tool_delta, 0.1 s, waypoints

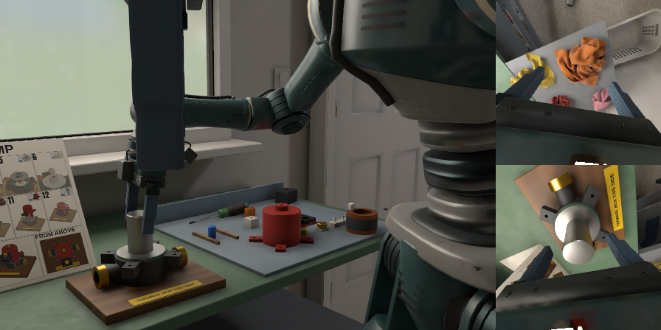R -207 262 896, -12 99 -7, 50 0 -87, 94. L -47 28 277, 0 100 0, 12 0 -99, 110. Base. Camera 393, 0 17 99, 100 0 0

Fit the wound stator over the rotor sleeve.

R498500480500500500500 L500500500 B500500500
